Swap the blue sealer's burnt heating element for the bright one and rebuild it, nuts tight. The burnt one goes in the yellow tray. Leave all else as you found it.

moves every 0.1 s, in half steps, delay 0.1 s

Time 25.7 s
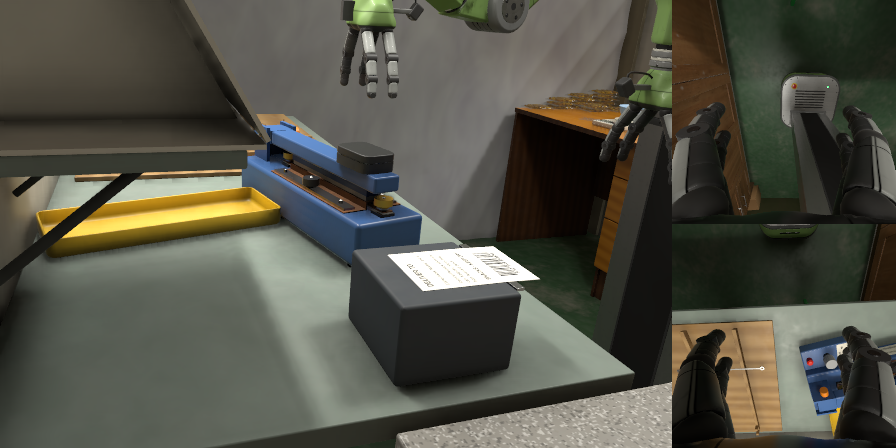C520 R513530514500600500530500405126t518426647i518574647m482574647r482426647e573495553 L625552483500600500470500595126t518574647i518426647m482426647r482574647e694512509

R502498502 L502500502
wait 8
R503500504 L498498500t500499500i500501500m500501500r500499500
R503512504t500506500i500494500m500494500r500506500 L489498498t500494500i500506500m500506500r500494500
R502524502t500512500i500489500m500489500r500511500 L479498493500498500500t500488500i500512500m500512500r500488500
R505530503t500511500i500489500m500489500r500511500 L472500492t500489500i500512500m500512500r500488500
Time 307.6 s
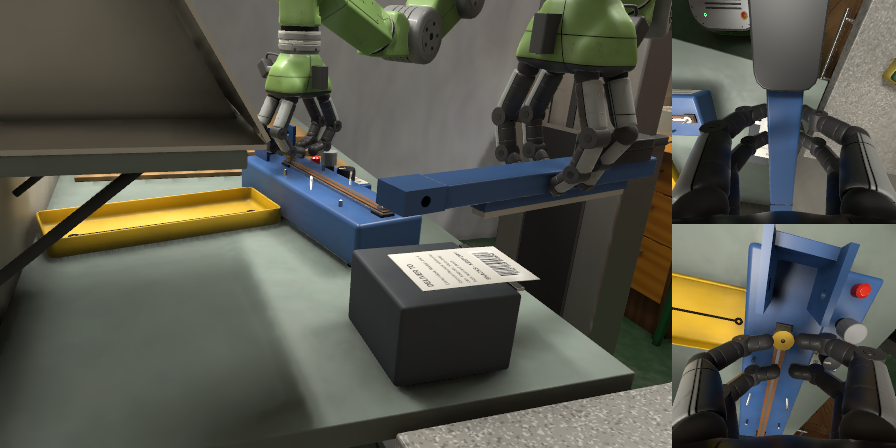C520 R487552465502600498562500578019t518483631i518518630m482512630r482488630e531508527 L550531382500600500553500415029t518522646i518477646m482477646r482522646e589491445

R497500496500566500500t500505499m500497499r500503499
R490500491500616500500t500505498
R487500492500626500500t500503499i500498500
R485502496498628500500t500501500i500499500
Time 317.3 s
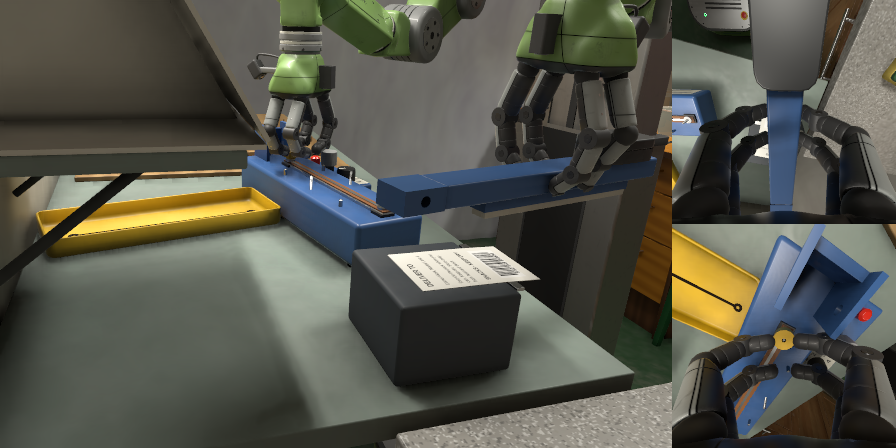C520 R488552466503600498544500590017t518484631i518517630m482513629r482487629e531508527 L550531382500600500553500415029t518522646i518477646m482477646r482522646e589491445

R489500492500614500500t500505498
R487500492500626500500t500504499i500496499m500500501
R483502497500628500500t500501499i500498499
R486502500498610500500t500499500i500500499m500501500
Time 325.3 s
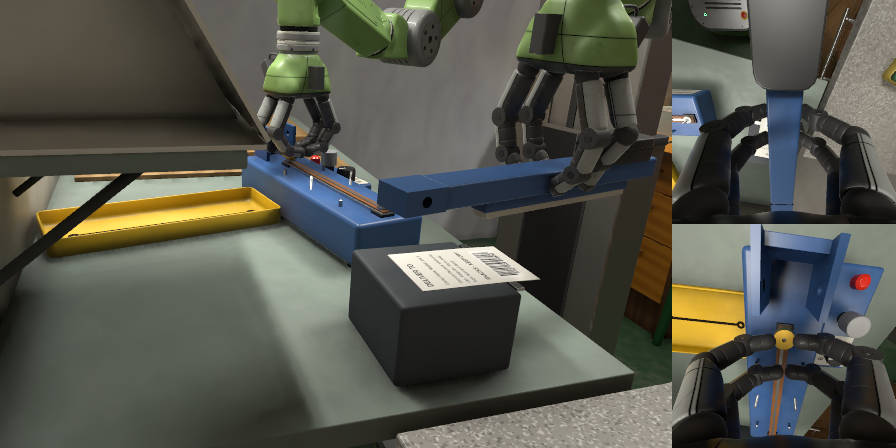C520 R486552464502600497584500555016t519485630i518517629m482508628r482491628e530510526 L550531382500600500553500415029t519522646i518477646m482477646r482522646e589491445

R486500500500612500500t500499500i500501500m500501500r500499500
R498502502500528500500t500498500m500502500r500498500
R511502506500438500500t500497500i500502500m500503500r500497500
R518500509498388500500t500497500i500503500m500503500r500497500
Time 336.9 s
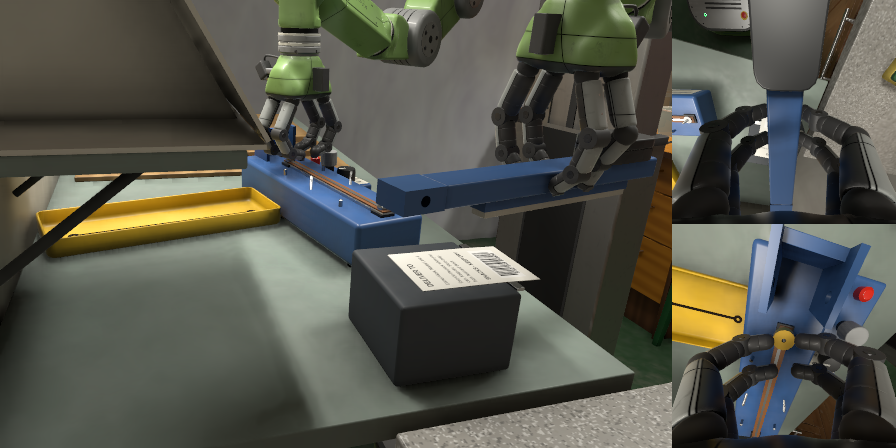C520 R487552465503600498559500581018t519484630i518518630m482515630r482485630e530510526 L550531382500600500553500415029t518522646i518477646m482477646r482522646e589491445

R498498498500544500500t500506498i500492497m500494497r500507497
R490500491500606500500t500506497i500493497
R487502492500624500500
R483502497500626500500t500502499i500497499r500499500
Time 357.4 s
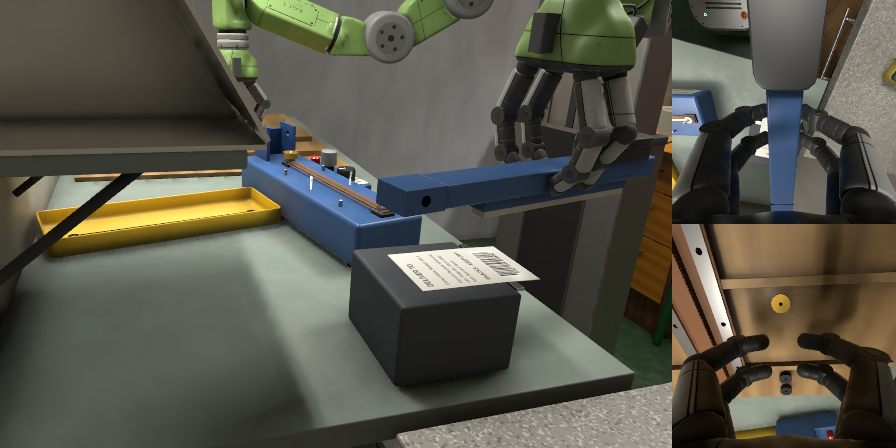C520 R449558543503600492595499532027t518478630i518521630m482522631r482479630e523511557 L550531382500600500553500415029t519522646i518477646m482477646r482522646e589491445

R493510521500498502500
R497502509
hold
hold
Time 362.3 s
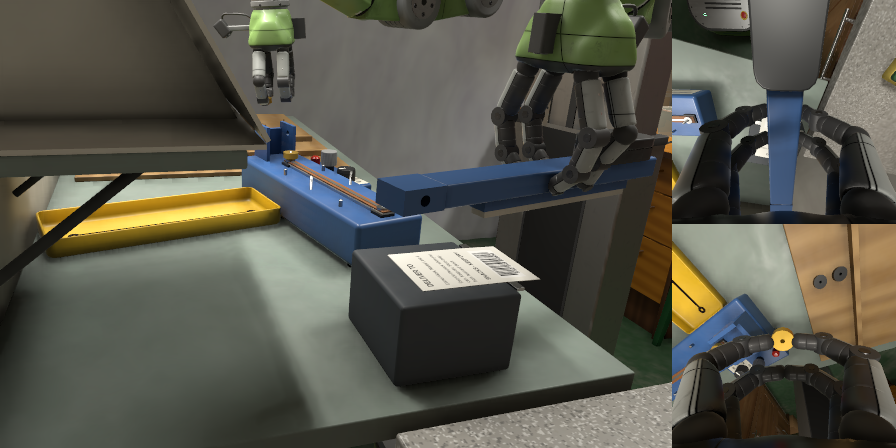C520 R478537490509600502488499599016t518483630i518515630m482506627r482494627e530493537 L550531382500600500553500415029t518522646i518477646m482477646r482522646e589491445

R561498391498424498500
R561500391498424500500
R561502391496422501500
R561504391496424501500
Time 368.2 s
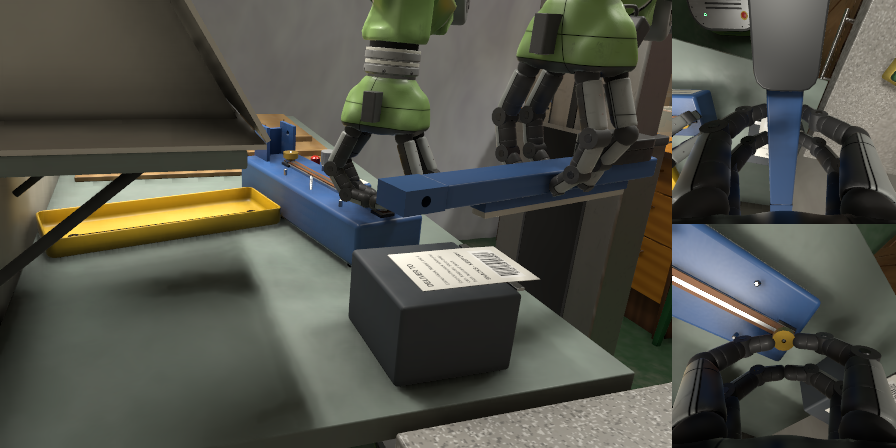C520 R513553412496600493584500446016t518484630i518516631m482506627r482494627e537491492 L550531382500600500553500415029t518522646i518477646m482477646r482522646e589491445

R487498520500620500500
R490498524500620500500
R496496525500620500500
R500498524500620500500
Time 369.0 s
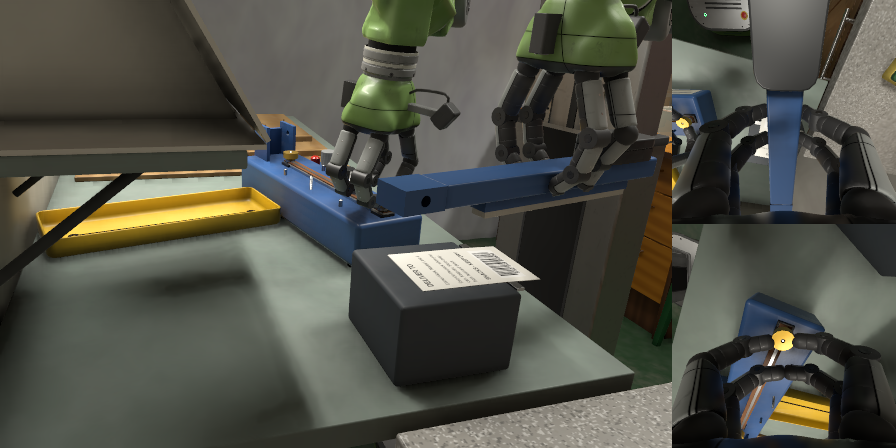C520 R511553420493600505437500423016t518483630i518516631m482506627r482493627e537492492 L550531382500600500553500415029t518522646i518477646m482477646r482522646e589491445

R500500498500464500500i500502500
R497500492500410500500t500499500i500502500m500502500r500498500
R496500488500384500500t500498500i500503500m500503500r500497500
R498498486500380500500t500495500i500506500m500508501r500492501
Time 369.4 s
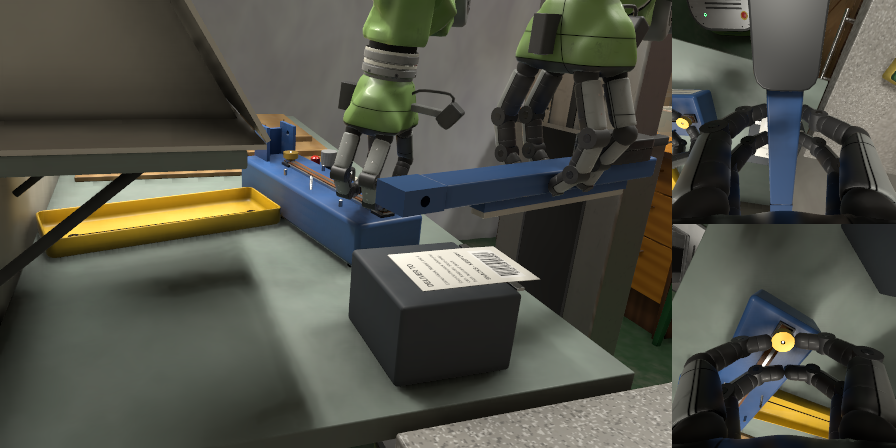C520 R511553418492600503466500406021t518481631i518518631m482508627r482492627e537492492 L550531382500600500553500415029t518522646i518477646m482477646r482522646e589491445

R502496486500380500500t500493501i500507500m500511502r500489502
R506498489500378500500t500497500i500503500m500510502r500490502
R509498490500378500500t501501500i500499500m500507502r500493502
R511498492500378500500
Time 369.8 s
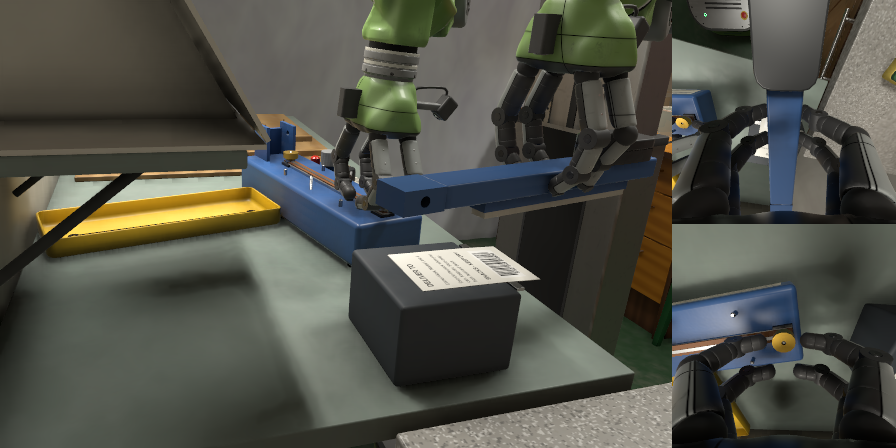C520 R511553415493600496550500414032t518476631i518524631m482518629r482481629e537492492 L550531382500600500553500415029t518522646i518477646m482477646r482522646e589491445

R515496493500378500500m500502501r500498501
R518498497500380500500
R518498501498380500500
R517498503498378500500m500501500
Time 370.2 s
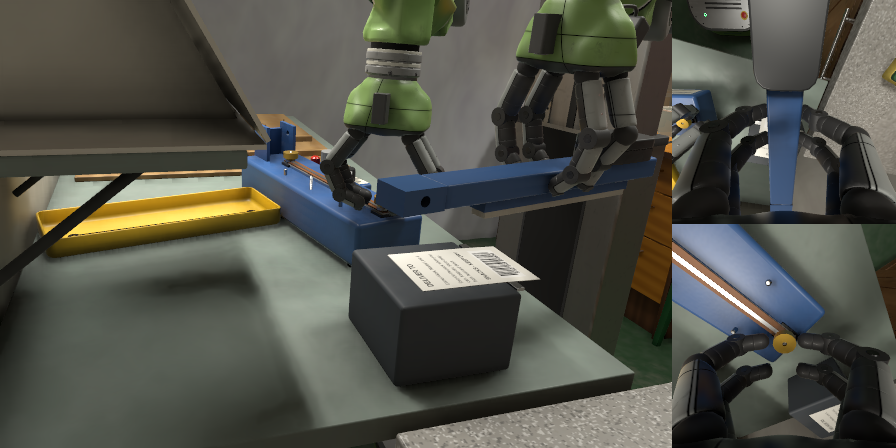C520 R515553412498600492598500482028t519478631i518522631m482521630r482479630e537491492 L550531382500600500553500415029t518522646i518477646m482477646r482522646e589491445

R517498507500378500500
R516498512500378500500
R515498516500378500500
R513496518500378500500
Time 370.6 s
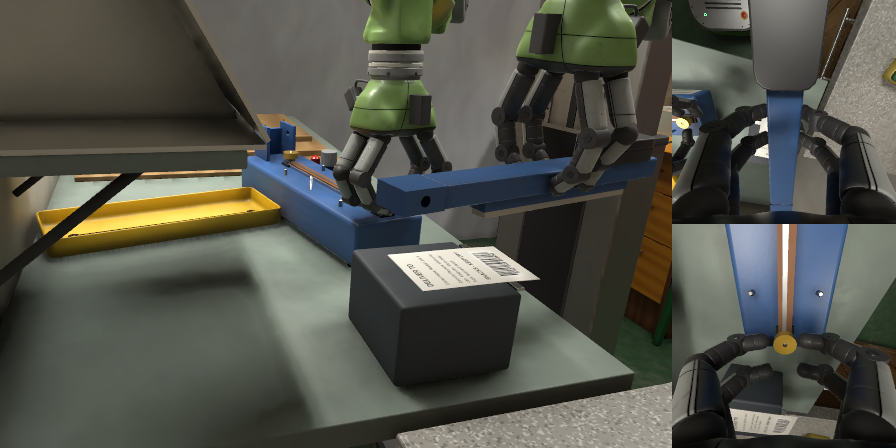C520 R518553413505600493577500564027t519478631i518522631m482522630r482479630e536490492 L550531382500600500553500415029t518522646i518477646m482477646r482522646e589491445

R509496521500378500500
R506498521500380500500
R502498522500378500500
R499498520500378500500e499480492
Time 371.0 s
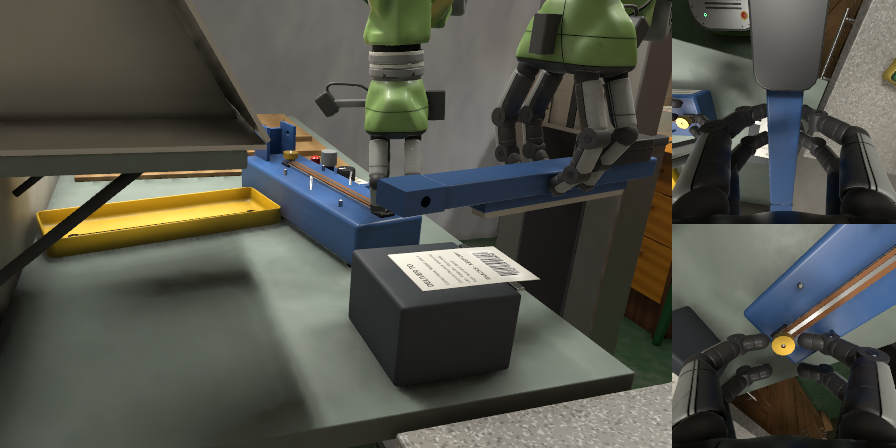C520 R520553417509600500500500600027t519478631i518522631m482522630r482479630e536488492 L550531382500600500553500415029t518522646i518477646m482477646r482522646e589491445

R495498519500378500500e499480492
R493498519500378500500e498484488
R488496516500378500500
R486496514500380500500t500503500i500497500m500497500r500503500
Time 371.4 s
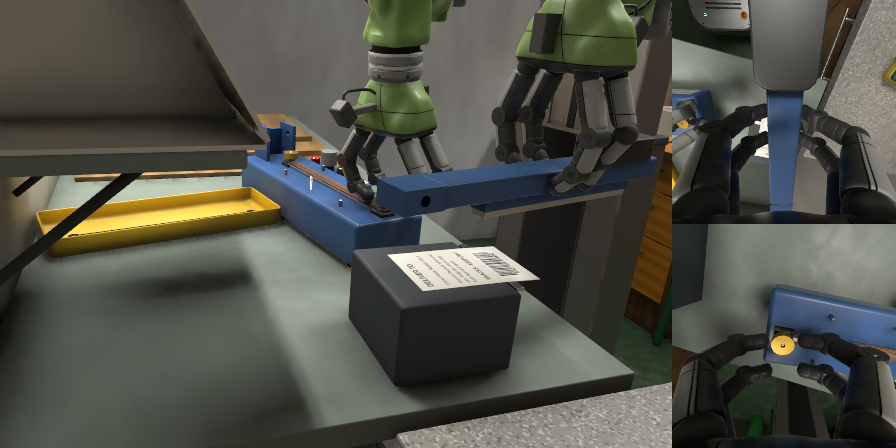C520 R518553420506600507423500564027t519478631i518522631m482522630r482479630e536484491 L550531382500600500553500415029t518522646i518477646m482477646r482522646e589491445

R484496511500380500500t500505500i500495500m500495500r500505500
R485498508500386500500i500495500
R491498506500426502500t500499500i500494500m500495500r500505500
R497498505500470502500t500499499i500499499m500499500r500501500
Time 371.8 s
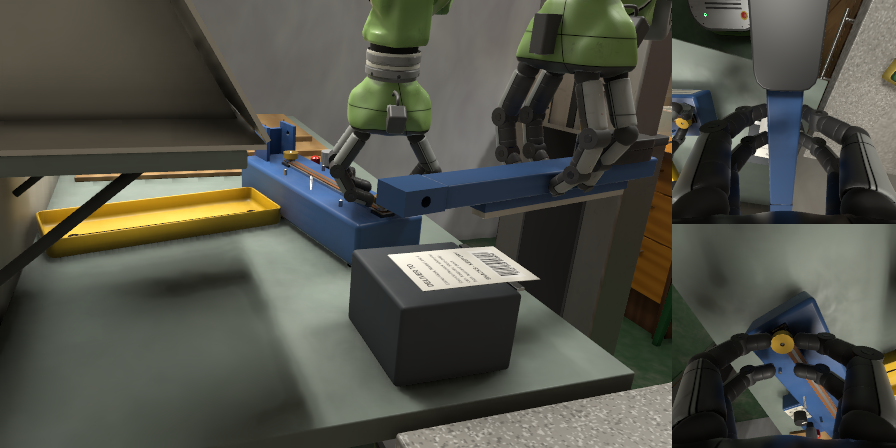C520 R515553421499600509401500488020t519482631i518517631m482518630r482483630e536481490 L550531382500600500553500415029t518522646i518477646m482477646r482522646e589491445

Rt500502498i500496497m500497498r500503498
Rt500505497i500492495m500494496r500506496
Rt500506497i500490495m500492495r500508495
Ri500491496
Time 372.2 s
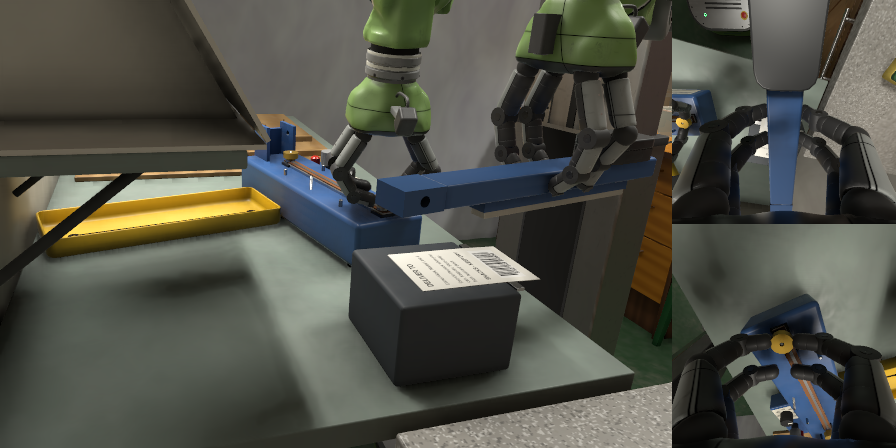C520 R514553421498600509402500482017t519482630i518515630m482513628r482488628e536481490 L550531382500600500553500415029t518522646i518477646m482477646r482522646e589491445

Rt500507498i500490496m500494499r500506499
R503494504t499508498i500490496
Ri500489495
Rt500508497
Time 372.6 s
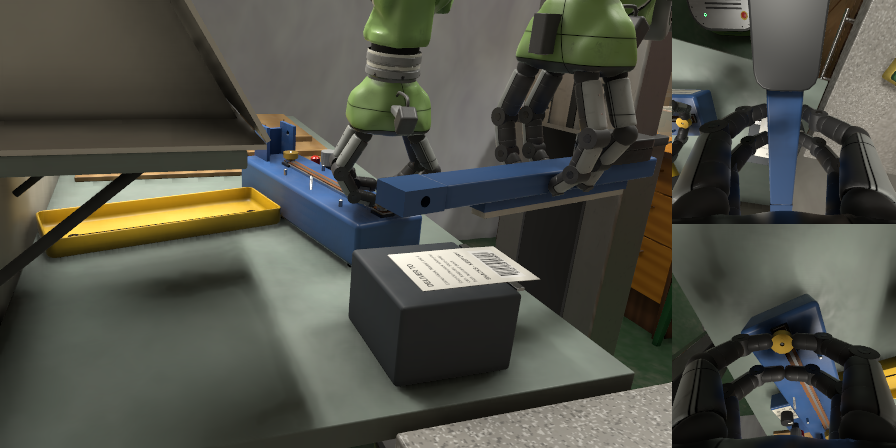C520 R514553421498600509402500482016t518483631i518515631m482507626r482494627e536481490 L550531382500600500553500415029t518522646i518477646m482477646r482522646e589491445

Rt500506497i500490496m500499500r500501500
Rt500504498i500492497m500502501r500498501
R505496505498526500500t500503498i500495498m500504502r500496502
R511498504498572500500t500502498m500505502r500495502
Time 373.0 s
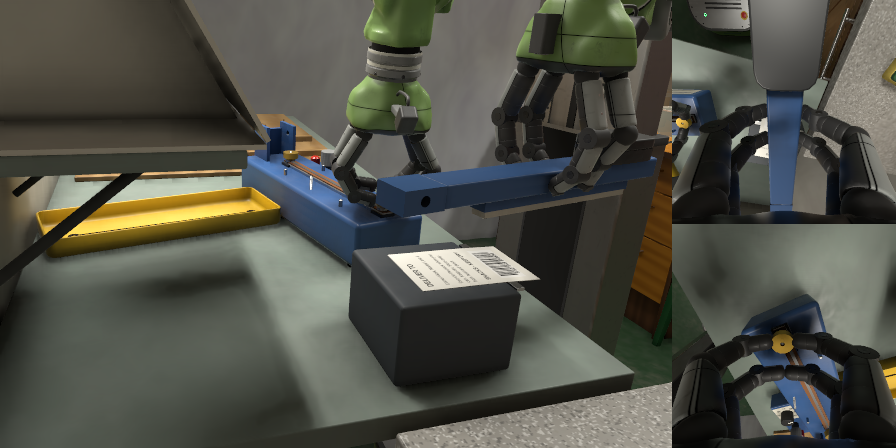C520 R515553421498600509401500484017t518483631i518515631m482508627r482493627e536480490 L550531382500600500553500415029t518522646i518477646m482477646r482522646e589491445

R516498501500608500500i500496498m500504502
R518498499500618498500i500497498r500497501
R517496495500620500500t500504498i500494497m500499500r500501500
R515498493500620500500t500506497i500491495m500496498r500504498
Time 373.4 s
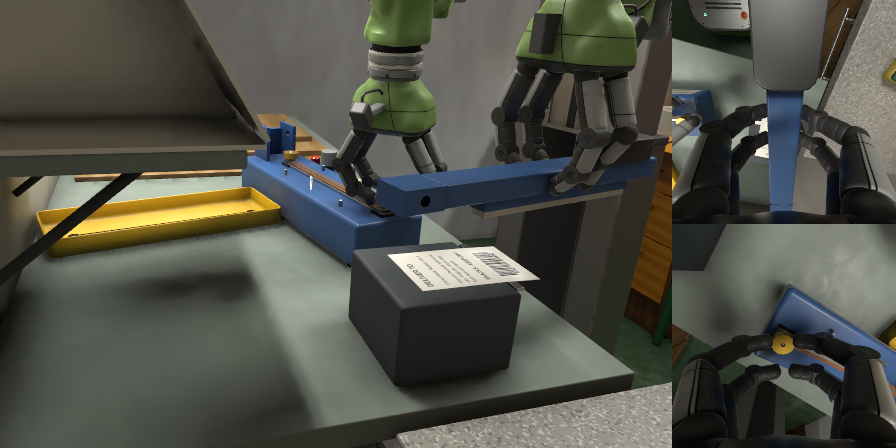C520 R518553420505600507416500555018t518482630i518516631m482512629r482488629e536483490 L550531382500600500553500415029t518522646i518477646m482477646r482522646e589491445

R511498490500620500500t500507497i500488494m500493497r500507497
R508496489498620500500i500487494m500494497
R504496487498620500500i500489495m500497499r500503499
R502496486498622500500t500505498i499490495m500501500r500499500
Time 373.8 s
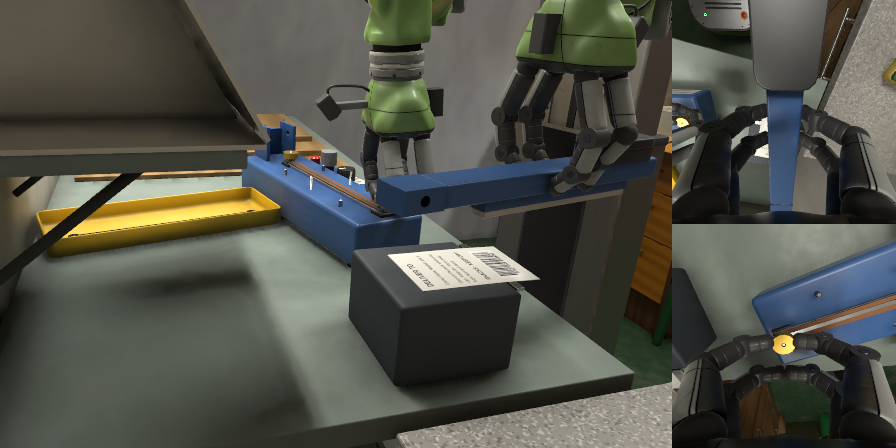C520 R520553417509600501488500599016t518484630i518516631m482507627r482494627e536487491 L550531382500600500553500415029t518522646i518477646m482477646r482522646e589491445

R498496486500620500500t500503498i499492496m500502501r500498501
R494498487500620500500t500502499i499493497m500504502r500497502
R490498489500620500500i499494498m500504502r500496502
R489496492500620500500t500501500i499495498
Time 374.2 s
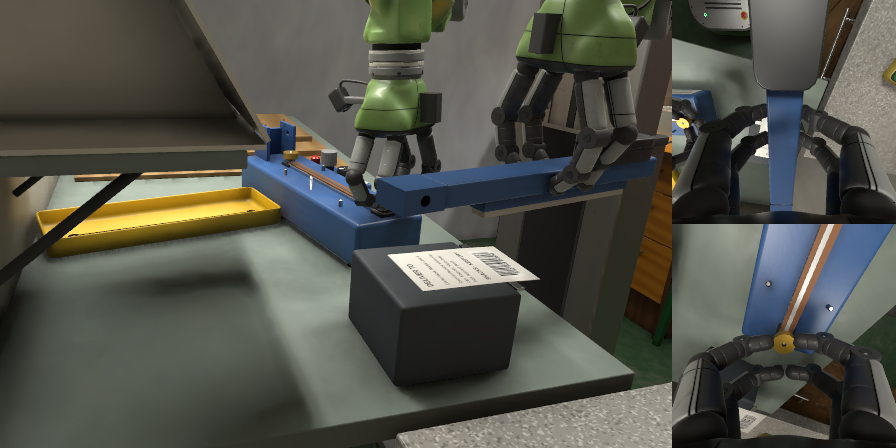C520 R519553414507600494568500574017t518483630i518516631m482510628r482491628e536490492 L550531382500600500553500415029t518522646i518477646m482477646r482522646e589491445

R485496494500620500500i499495498m500503501r500497501
R484498499500620502500i499495497
R482498503500620502500t500503499i499493497m500499500r500501500
R483498505500620500500t500504497i499490495m500496498r500503498
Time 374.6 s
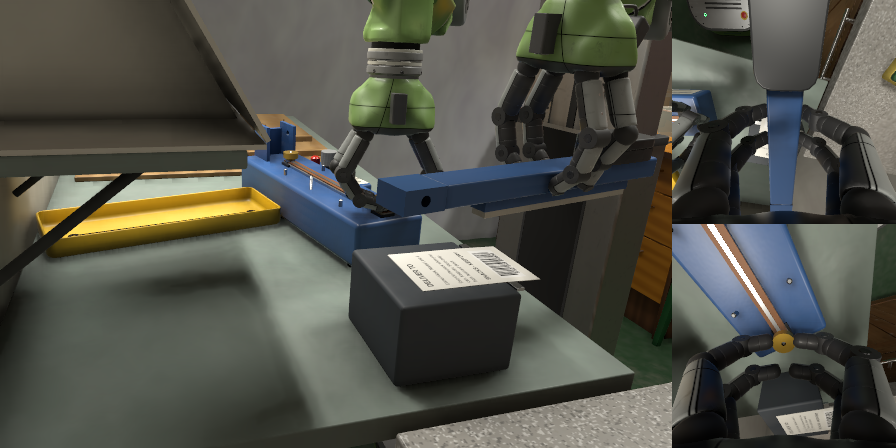C520 R515553412500600492600500497018t518483631i518516631m482513630r482488629e537491492 L550531382500600500553500415029t518522646i518477646m482477646r482522646e589491445

R483498509500620500500t500506497i499488495m500494497r500506497
R484496513500620502500i499489494
R486496516500620502500i499489495
R489496520500622500500i499491495m500499500r500501500
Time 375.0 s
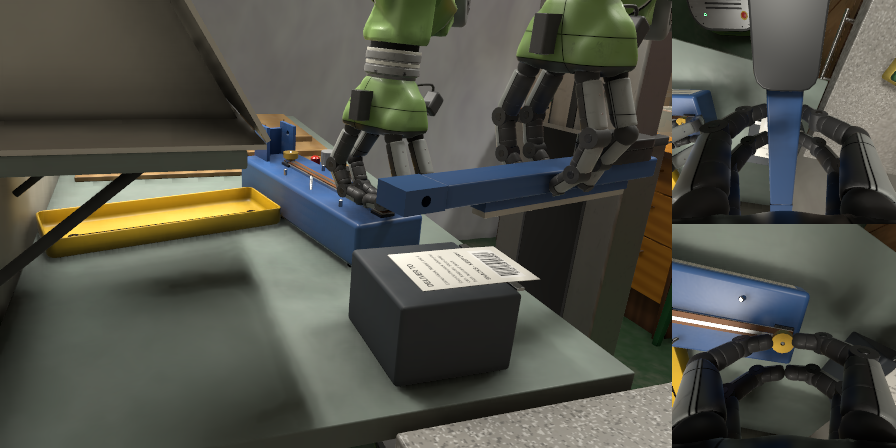C520 R512553414494600495563500422016t518483631i518515631m482508627r482493627e537492492 L550531382500600500553500415029t518522646i518477646m482477646r482522646e589491445

R493496521500622500500t501505497i499492496m500501501r500499501
R498498523500620502500t501504498i499494497m500503502r500497502
R502498522500620502500t500503499i498495498m500504502r500496502
R506496521500620500500i498496498
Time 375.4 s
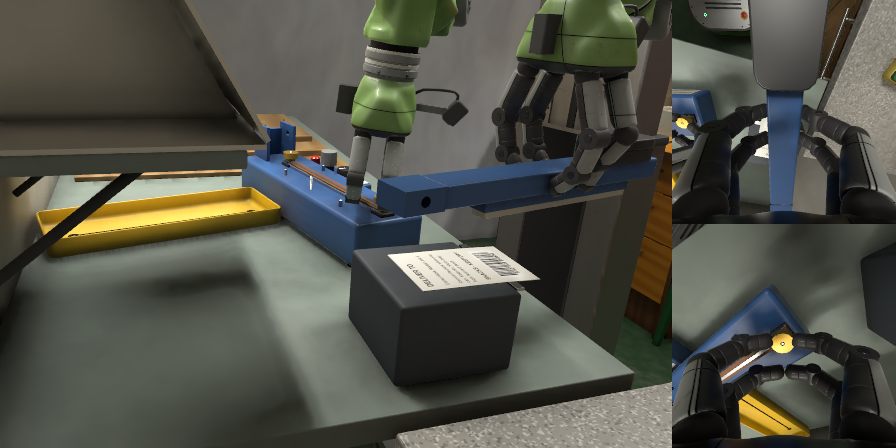C520 R511553417491600502481500402017t519483631i518515631m482509628r482492628e537491492 L550531382500600500553500415029t518522646i518477646m482477646r482522646e589491445

R507496517500598500500t500501499i499498499m500501500r500499500
R504498512500558500500t500500499i500499500m500498499r500502499
R501498504500498500500t500499500i500501500m500499499r500501499
R495498497500434500500t500499499m500500499r500500499
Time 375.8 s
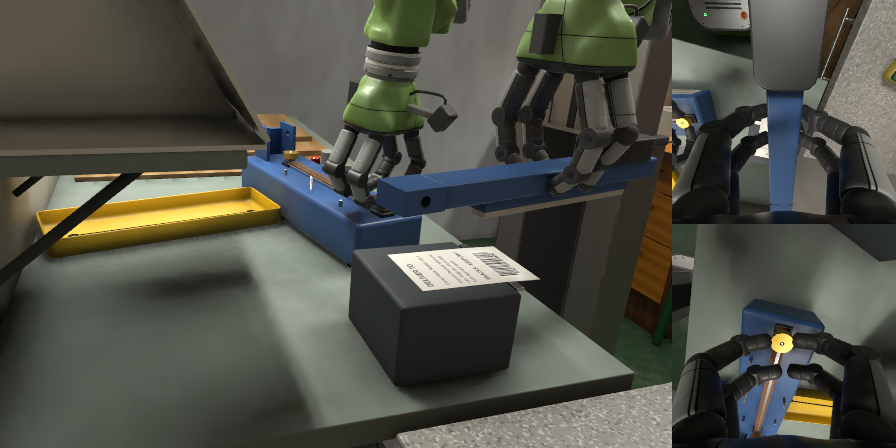C520 R512553420493600506431500427019t518481631i518516631m482510629r482491628e537490491 L550531382500600500553500415029t518522646i518477646m482477646r482522646e589491445

R495498493500394500500t500498500i500502500m500502500r500498500
R496498488500380500500t500498499i500503499m500503500r500497500
R500498488500378500500t500495500i500507499m500509501r500490501
R504498487500378500500t500498500i500505499m500509502r500490502
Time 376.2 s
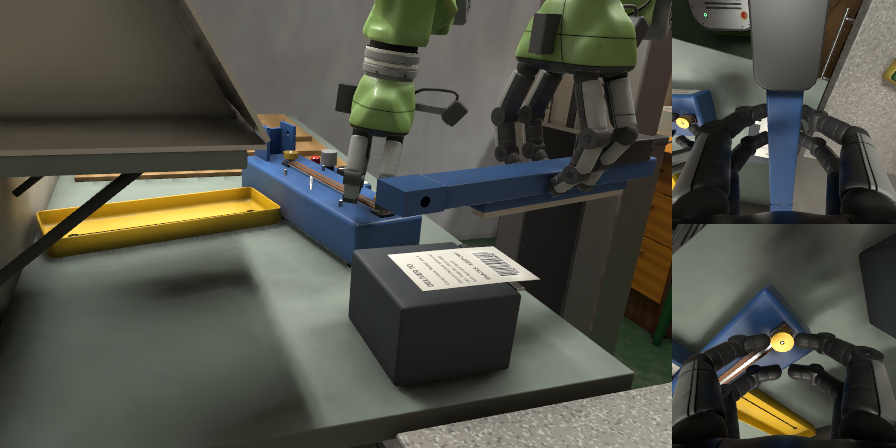C520 R511553416491600499509500400025t518478631i518519631m482513628r482487628e537491492 L550531382500600500553500415029t518522646i518477646m482477646r482522646e589491445

R508498489500378500500i500503500m500508502
R511496490500380500500t500502500r500495501
R513498494500380500500i500499500r500498501
R515498495500378498500
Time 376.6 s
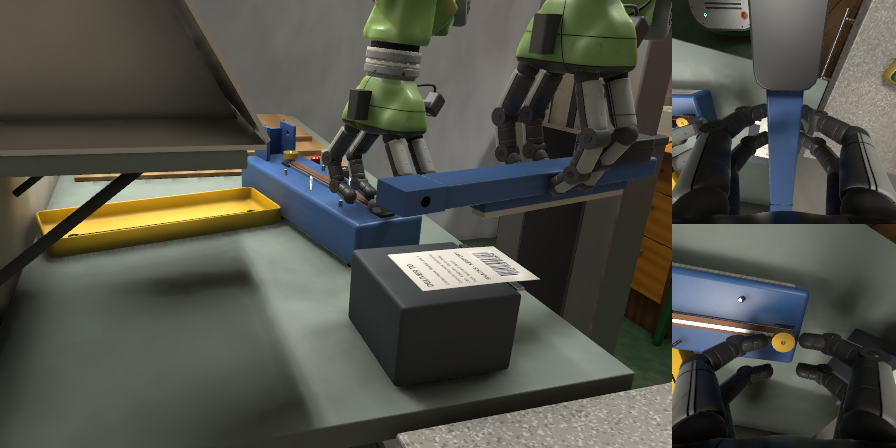C520 R513553413494600494575500434029t518478631i518523631m482521630r482479630e537491492 L550531382500600500553500415029t518522646i518477646m482477646r482522646e589491445

R516498499500378498500
R516496501500378500500
R519498505498378500500
R520498509498378500500
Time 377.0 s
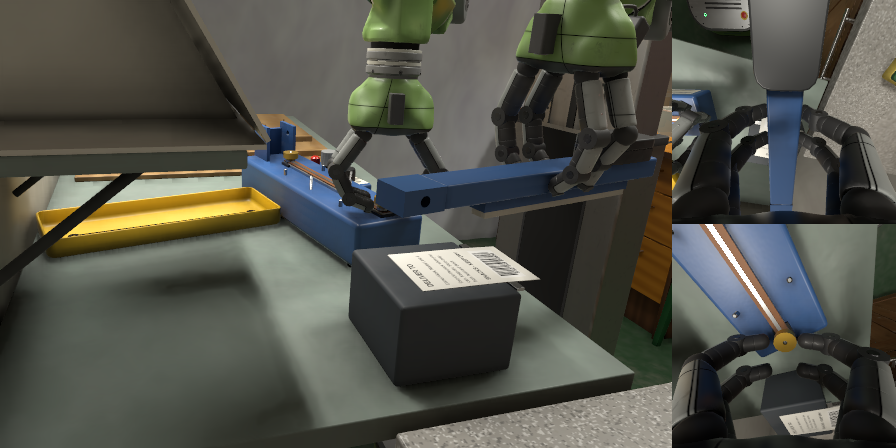C520 R516553412501600492599500516027t518478631i518522631m482521630r482479631e536490492 L550531382500600500553500415029t518522646i518477646m482477646r482522646e589491445

R517498516500380500500
R513496516500380500500
R509496519500378500500
R507498521500378500500
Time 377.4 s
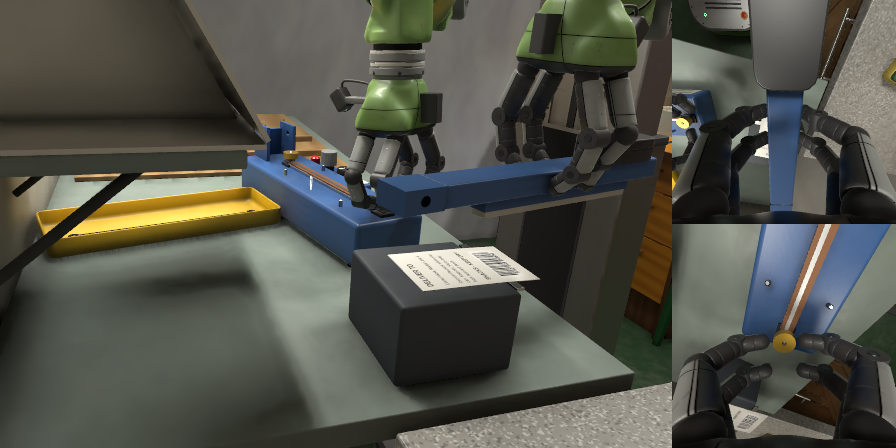C520 R519553415508600497542500591027t518478631i518522631m482521630r482479631e536488492 L550531382500600500553500415029t518522646i518477646m482477646r482522646e589491445

R504498522500378500500e497486494
R502498522500378500500e498488490
R495496521500380500500
R493496519500378500500
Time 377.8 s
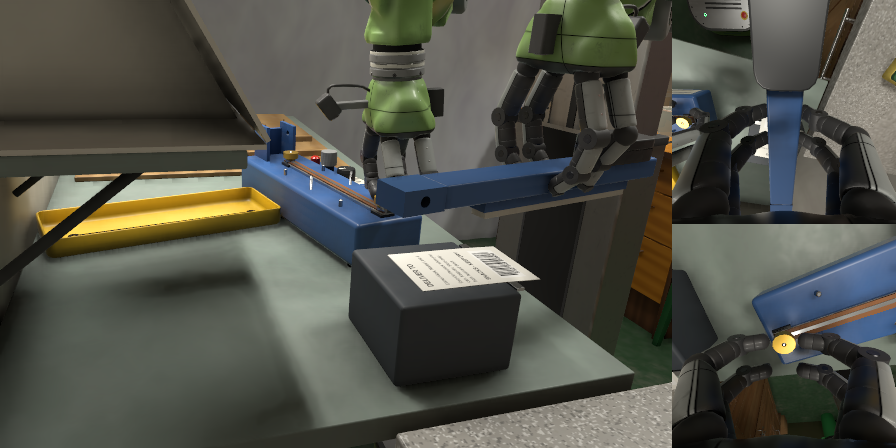C520 R520553418508600503467500595027t518478631i518522631m482521630r482479631e536487491 L550531382500600500553500415029t518522646i518477646m482477646r482522646e589491445

R489498518500378500500
R488498516500378500500
R486498512500380500500t500505500i500495500m500495500r500505500
R485498508500380500500
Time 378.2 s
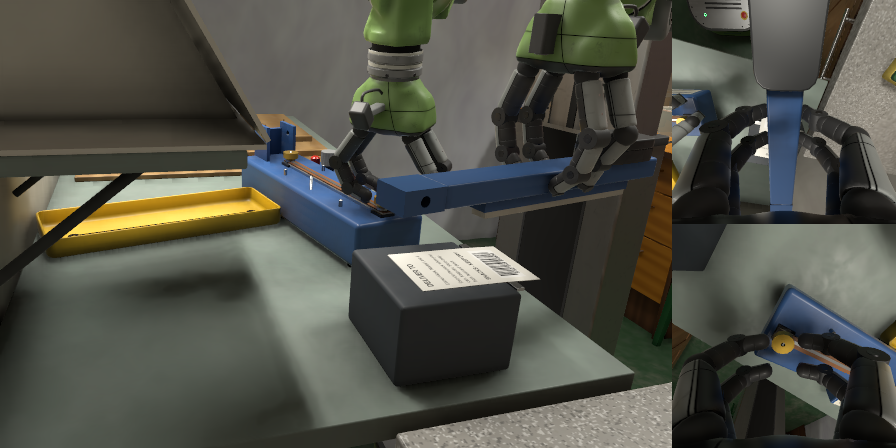C520 R516553421502600509403500526026t518479631i518521631m482520630r482479631e536482490 L550531382500600500553500415029t518522646i518477646m482477646r482522646e589491445

R487496506500404500500t500505500i500495500m500495500r500505500
R493496505500450500500t500498500i500495500m500496500r500504500
Rt500500499i500497499m500498499r500503499
Rt500503497i500494496m500495497r500506497
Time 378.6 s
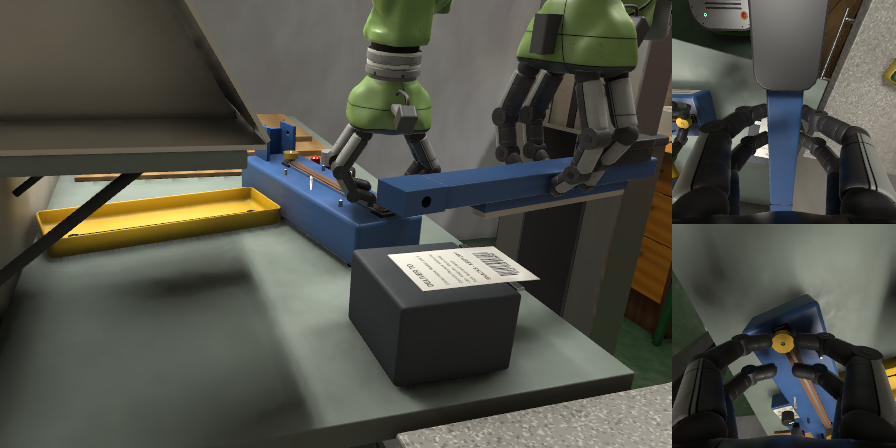C520 R515553421499600509402500482020t518481631i518517631m482515630r482485631e536481490 L550531382500600500553500415029t518522646i518477646m482477646r482522646e589491445

Rt500507496i500491494m500492495r500508495
hold
R503496504498508500500t500508497i500490496m500493498r500506498
R509496505498548500500
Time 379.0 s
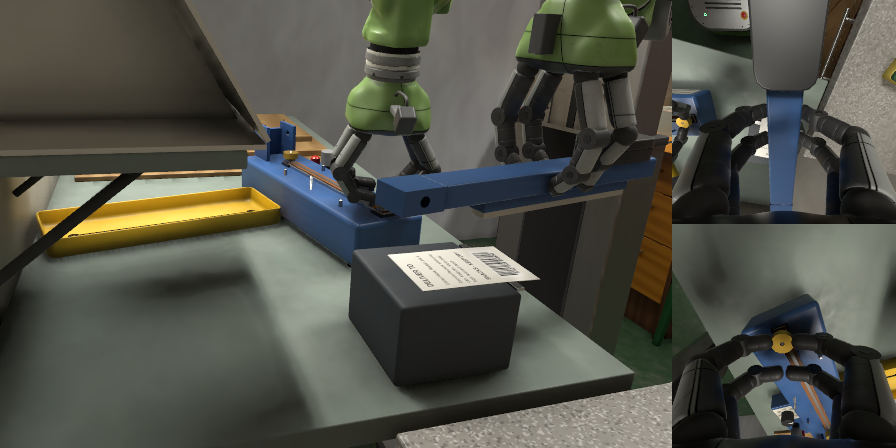C520 R515553421499600509401500483017t518483630i518515629m482508626r482492626e536481490 L550531382500600500553500415029t518522646i518477646m482477646r482522646e589491445

R515496504500592500500t500508497i500489496r500503500
R516498501500616500500
R516498497500620500500t500506497i500491496m500499500r500501500
R515498493500620500500t500505498i500493497m500502501r500498501
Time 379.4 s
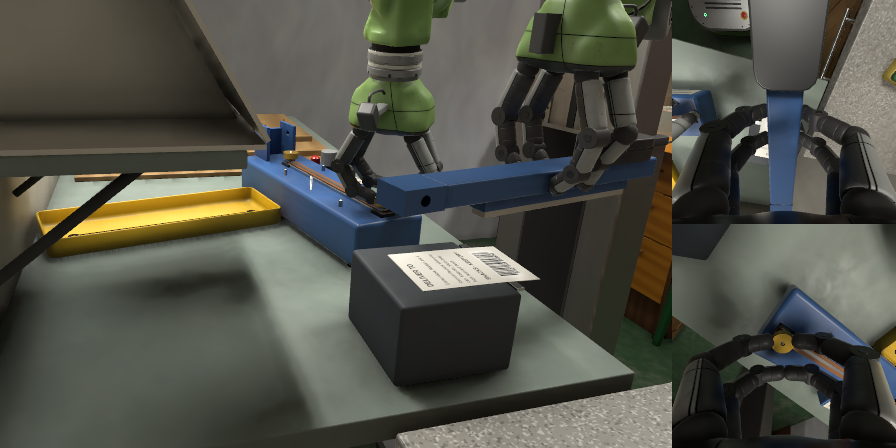C520 R517553421504600508411500546016t518483631i518515631m482507627r482493627e536483490 L550531382500600500553500415029t518522646i518477646m482477646r482522646e589491445

R513498492500620500500t500504499i500495498m500503502r500497502
R510498488500620500500t500503499i500495498m500504502r500496502
R506498487500620500500t500502499i500496499m500504502
R502498488500620500500r500497501
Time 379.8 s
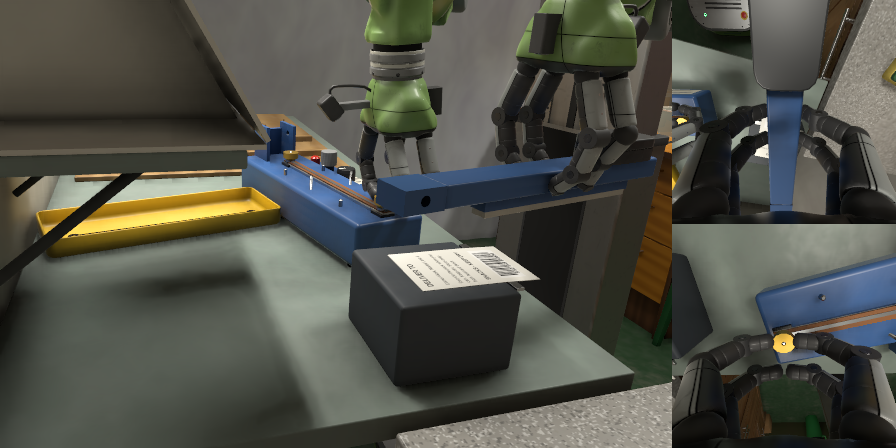C520 R520553418509600502477500597017t518484631i518517631m482510629r482490629e536486491 L550531382500600500553500415029t518522646i518477646m482477646r482522646e589491445

R498498486500620500500t500501499i500496499m500502501
R494498489500620500500
R492498489498622500500t500502499i500494498m500499500r500501500
R490500491498620500500t500504498i500491495m500497498r500503498
